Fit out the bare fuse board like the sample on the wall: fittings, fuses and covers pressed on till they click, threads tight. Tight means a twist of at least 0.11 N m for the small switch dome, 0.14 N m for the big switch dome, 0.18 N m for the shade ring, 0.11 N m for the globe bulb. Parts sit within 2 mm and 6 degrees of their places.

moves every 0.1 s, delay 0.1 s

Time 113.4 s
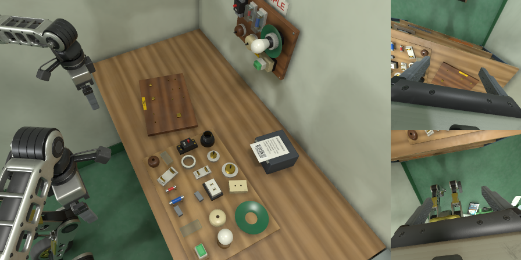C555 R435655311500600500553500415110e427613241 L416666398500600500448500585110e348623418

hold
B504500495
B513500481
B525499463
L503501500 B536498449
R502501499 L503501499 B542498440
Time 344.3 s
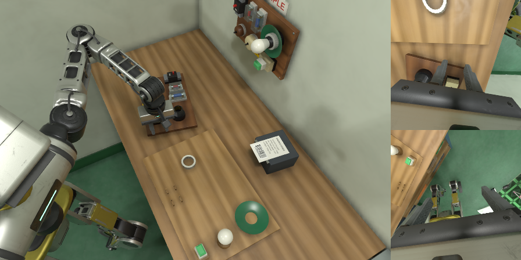C555 R462655248500600500478500402110e407613203 L467714394500600500404500472037e409648440

L518500450500497500500
L519499450499497500500
L519499449499497500500
L518500449500497500500e560525469
L518500449500498500500
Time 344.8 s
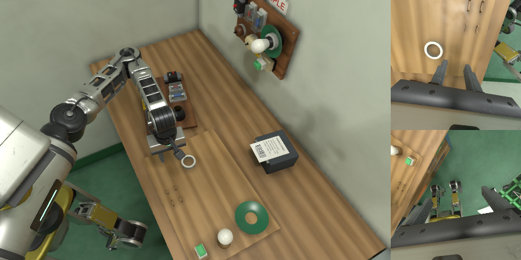C555 R462655248500600500478500402110e407613203 L478714364500600500406500466037e450668429

L518499450500498500500
L518500450500497500500
L518500449500497499500
L518500449499497499500e534499453
L518500450499497500500e529492455
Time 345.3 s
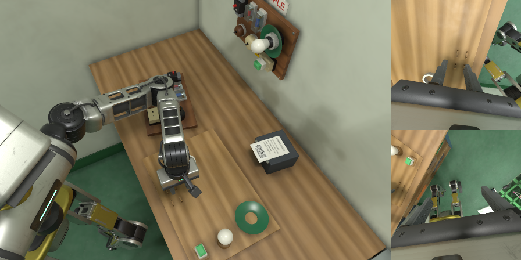C555 R462655247500600500478500402110e407613203 L488714335500600500408500461037e474674404

L519499450500498500500
L518499450500498499500
L518499450499497499500
L518500452499497500500
L516501459499498500500
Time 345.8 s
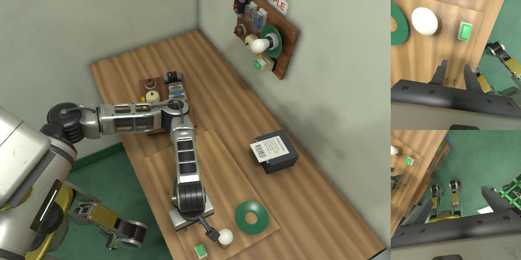C555 R462655248500600500478500402110e407613203 L498713308499600501410500456037e484672377

L512502467499499499500
L508507478499499499500
L505511489
L502508496
hold
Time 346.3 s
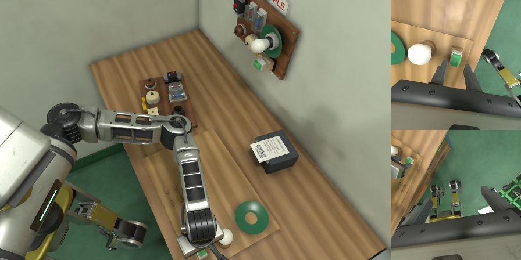C555 R462655247500600500478500402110e407613203 L501717297500600500411500455037e485672367

hold
hold
L502506500
L502512500500499500500
L501516500
L500517500
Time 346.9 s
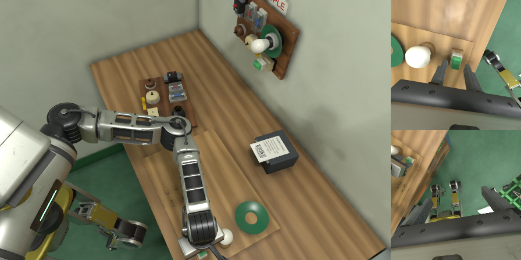C555 R462655247500600500478500402110e407613203 L502720297500600500411500454037e484674366

L500515500
L501512500
L500508500
L499505500
hold
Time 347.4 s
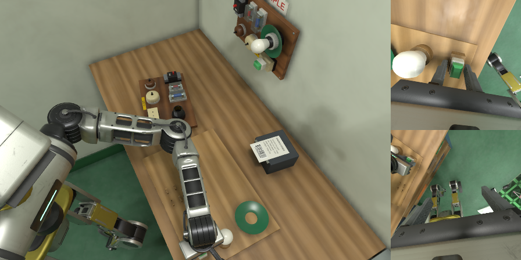C555 R462655247500600500478500402110e407613203 L502727297500600500411500454037e483677367

hold
L500500500500500500462
hold
hold
hold
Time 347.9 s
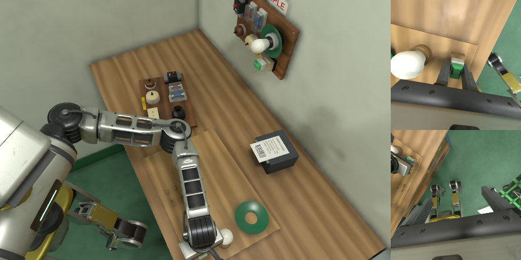C555 R462655247500600500478500402110e407613203 L502727297500600500411500454025e483677367

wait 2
L500491500
L500482502
L497478510500501500500
L492480521
L487486535500502500500
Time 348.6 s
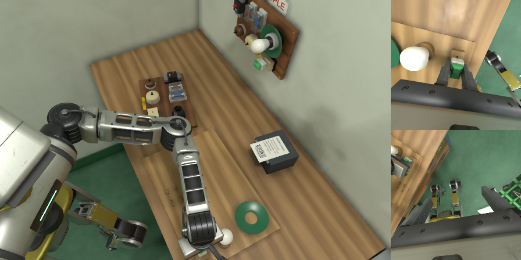C555 R462655247500600500478500402110e407613203 L501720300500600500411500455025e484674371

L483494546500503500500
L481497551500503501500
L481497552501503501500
L481497551501503501500
L481498551500503501500
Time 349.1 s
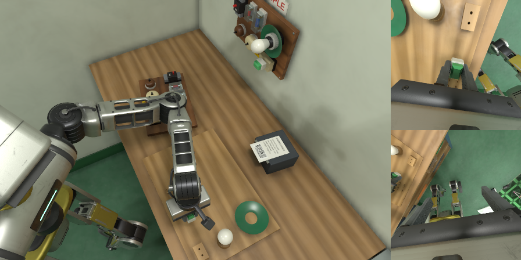C555 R462655248500600500478500402110e407613203 L492716326501600500409500460025e477673399

L481498551500503501500
L481497551501503501500
L481497552501503500500
L481497552500503500500
L481498551500503501500
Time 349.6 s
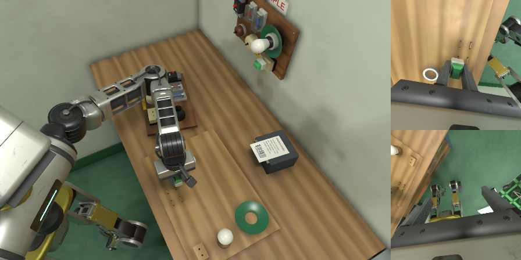C555 R462655247500600500478500402110e407613203 L481714354501600500406501465025e456668425

L481497551500503501500
L482497551501503500500
L482497551501503500500
L481497551500503501500
L481497551500503500500
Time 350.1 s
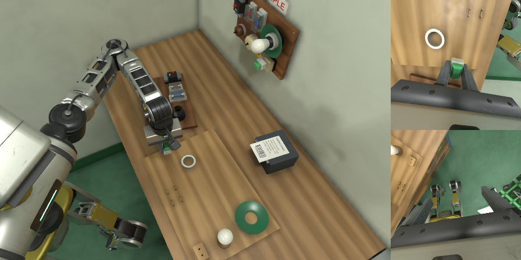C555 R462655248500600500478500402110e407613203 L471713383500600500404500470025e422655440

L481497551500503500500e438480501
L481496551e442486496
L482497551501503500500
L482498549501503500500
L484499542500502500500
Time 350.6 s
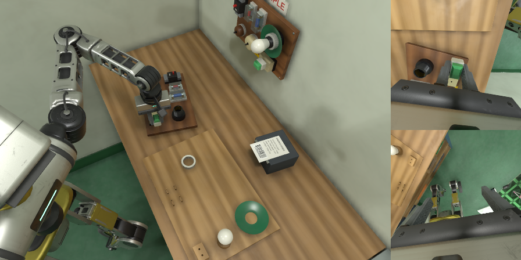C555 R462655248500600500478500402110e407613203 L461711411500600500403500476025e392646437

L488501533500502500500
L493507521
L497512510501501500500
L499508504
hold
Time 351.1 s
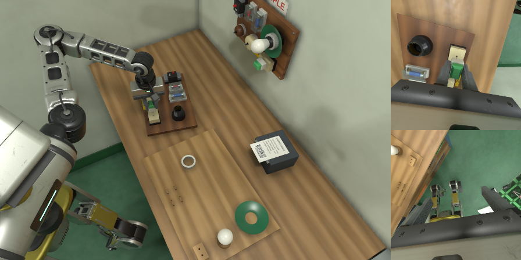C555 R462655248500600500478500402110e407613203 L456714424500600500402500478025e386645435

hold
L500500499
L500501499
L500503499
L500505499
L500507500e502503501
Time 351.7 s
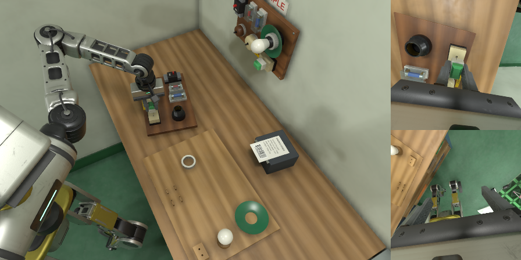C555 R462655248500600500478500402110e407613203 L456716423500600500402500478025e386645435

L500507500e502504501
L500505500
L500503500
L500502500
hold
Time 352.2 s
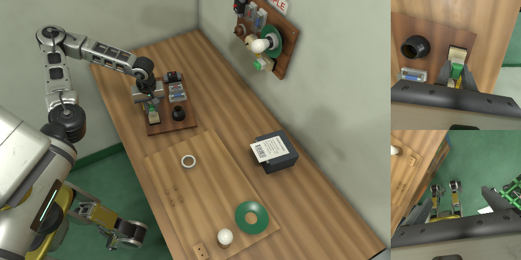C555 R462655247500600500478500402110e407613203 L456718423500600500402500478025e387646435

hold
hold
L500503500
L500506500
L500507500
L500507500
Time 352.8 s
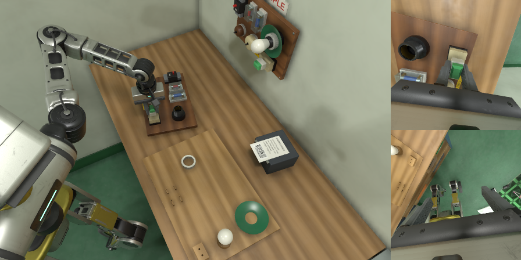C555 R462655248500600500478500402110e407613203 L456721423500600500402500478025e387646435

L500507500
L500508500
L500510500
L500513500
hold
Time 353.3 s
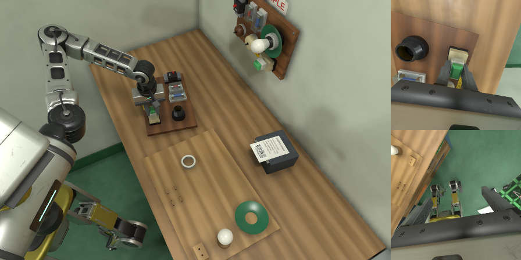C555 R462655247500600500478500402110e407613203 L456722424501600501402501478025e388646436

hold
hold
L499508500
L500504499
L500501499
L500499499
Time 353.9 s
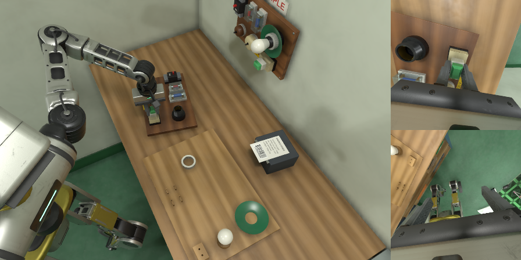C555 R462655247500600500478500402110e407613203 L456722424500600500402500478025e388646436

hold
hold
L500499499500500500510
L500499499500500500508
hold
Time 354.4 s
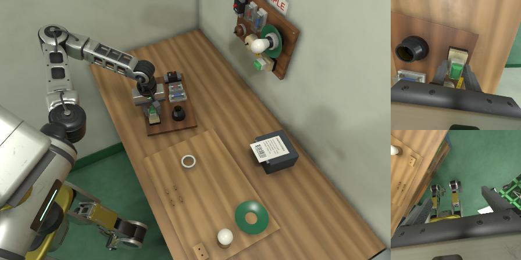C555 R462655247500600500478500402110e407613203 L456722423500600500402500478033e388646436

hold
L500495501
L500487500
L502480497e498502499
L506474493e502503501
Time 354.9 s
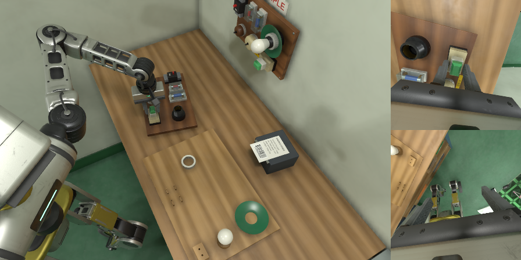C555 R462655247500600500478500402110e407613203 L456716423500600500402500478033e387646435

L515477484e515505506
L527487471499499501500
L534498463
L535503462500499500500
L535505462500499500540
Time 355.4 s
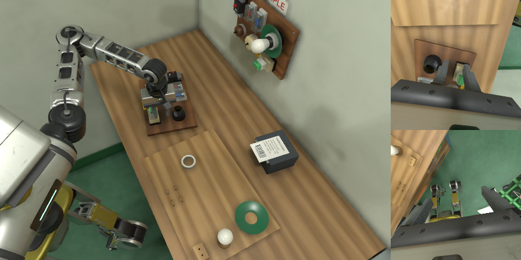C555 R462655248500600500478500402110e407612203 L469710409499600500403499477033e401649439

L535505461500499500540
L535505461500499500540
L535505461500499500540
L535505462500499499533
L535505462
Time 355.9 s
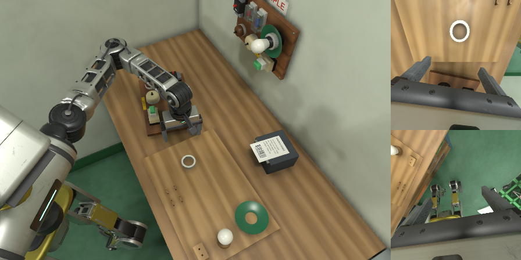C555 R462655248500600500478500402110e407612203 L490713386499600500403499475110e438662435

L535505462
L536505461e546514471
L535505461500499500500
L535505462
L535505462
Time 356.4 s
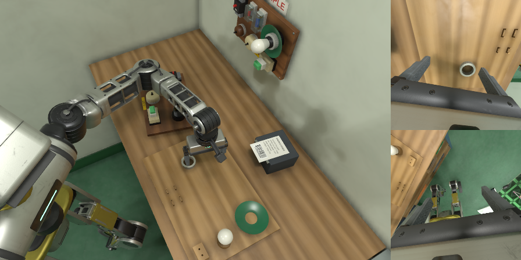C555 R462655247500600500478500402110e407613203 L509716364499600500404499474110e463670418

L535505462500499499500
L535505462
L535505462
L535505462
L535505463500499499500
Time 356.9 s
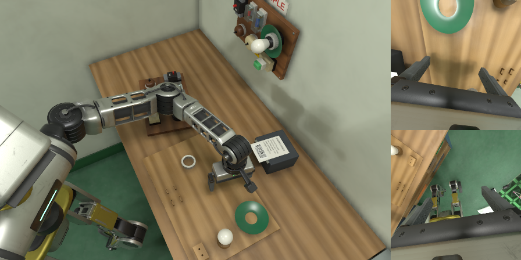C555 R462655248500600500478500402110e407613203 L529719343499600500404499473110e479672394

L532505466
L527505472
L520507481
L511511490
L505511497
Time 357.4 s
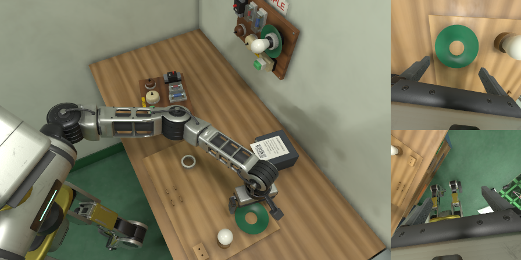C555 R462655247500600500478500402110e407613203 L541722329499600501404499471110e484671373

hold
hold
hold
L500505501
L500510501
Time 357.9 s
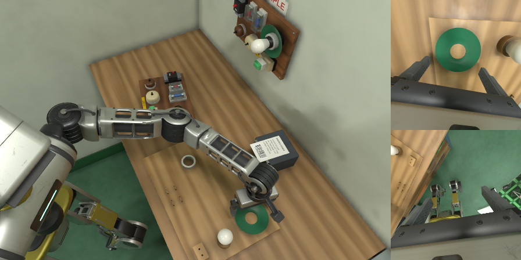C555 R462655248500600500478500402110e407613203 L541725329500600500404500472110e484672373

L500513501
L500514501499499500500
L500513501
L500510500500500500500
L500507499
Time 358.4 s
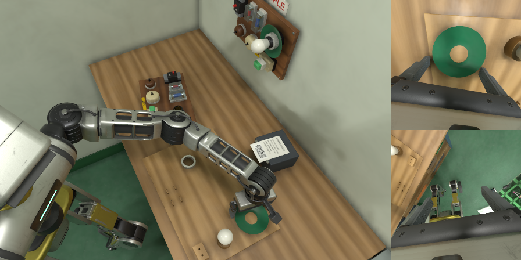C555 R462655248500600500478500402110e407613203 L541731330500600500404500471110e484675373

L500504500
hold
hold
L500500500500500500460
L500500500500500500460
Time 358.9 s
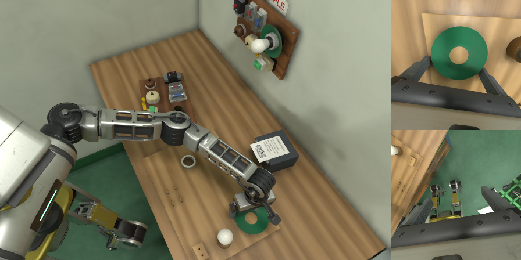C555 R462655247500600500478500402110e407613203 L541732330500600500404500471102e484675373

L500500500500500500490
L500500500500500500490
L500500500500500500490
L500500500500500500490
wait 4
L498493502
L496486506
L490485516
L484489526
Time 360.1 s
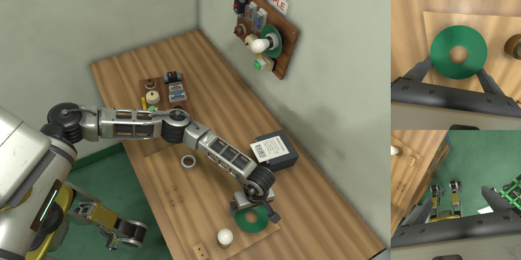C555 R462655247500600500478500402110e407613203 L540729332500600500404500471101e483674379

L478492536500501500500
L475493542
L473493544500501501500
L473493544
L473493544500501501500
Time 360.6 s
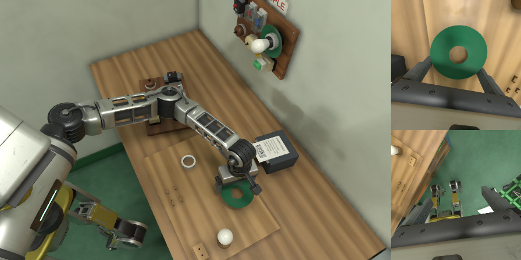C555 R462655248500600500478500402110e407613203 L527724353501600500404501473101e473674405

L473493544
L473493544
L473493544500501501500
L473493544
L473493544500501500500
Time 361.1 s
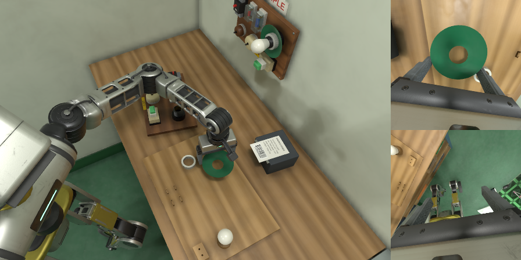C555 R462655247500600500478500402110e407613203 L512720377500600500403500474101e455669426

L473493544
L474493544500501501500
L474493544
L473493544500501500500
L473493544500501500500
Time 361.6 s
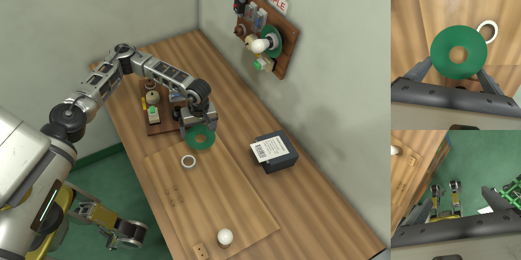C555 R462655247500600500478500402110e407613203 L497716402500600500403500476101e432660438

L473493544
L474493544
L475493542500501500500e465486502
L478496536e472490500
L482500529e479493499
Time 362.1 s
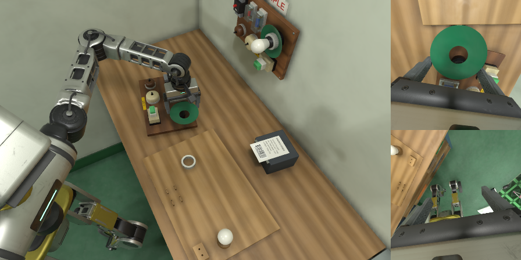C555 R462655248500600500478500402110e407613203 L483713426500600500403500477101e411651440

L489506518e489496499
L495510509e495500500
L498508503e499500500
hold
hold
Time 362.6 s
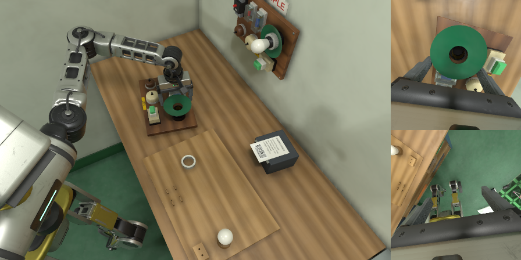C555 R462655248500600500478500402110e407613203 L479716433500600500403500477101e408650440

hold
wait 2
L500503500
L500507500
L500508500
L501506500
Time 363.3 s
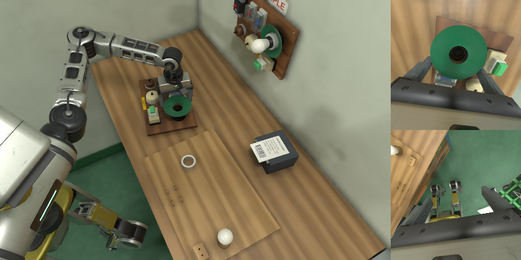C555 R462655248500600500478500402110e407613203 L479718433500600500403500477101e408650440

L500506500
L500507500
L500508499
L500509500
L500508500
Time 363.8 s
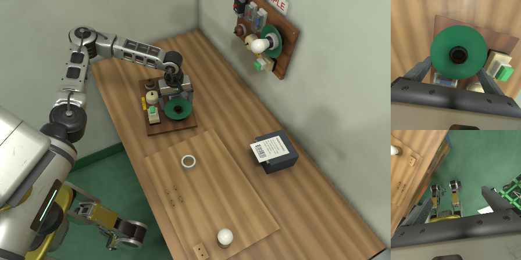C555 R462655248500600500478500402110e407613203 L479721433500600500403500477101e409650440

L500507500
L500506500
L500504500
L500502500
L500501500
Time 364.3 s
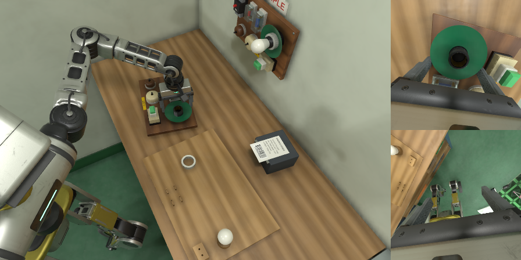C555 R462655248500600500478500402110e407613203 L479725433500600500403500477101e410650440

hold
hold
L500500500500500500510
hold
hold
hold
